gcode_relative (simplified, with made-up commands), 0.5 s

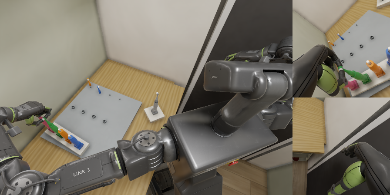R 284 -320 350, 1 0 -100, 96 29 0, 96, tips 15 -12 123, 21 106 124, 4 106 125, -13 107 122, -28 104 102. L 346 599 226, 6 -1 -100, -69 73 -4, 0, tips 19 -36 104, 19 -57 107, 7 -45 63, -10 -43 56, -22 -42 51. Base. Camera -83 285 848, 54 -22 -81, -31 -95 5

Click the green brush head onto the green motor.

T1 G91 G1 X0.4 Y1.0 Z0.2
T2 G91 G1 X1.7 Y-1.2 Z11.5 A0.0 B0.0 C0.0 S0.4
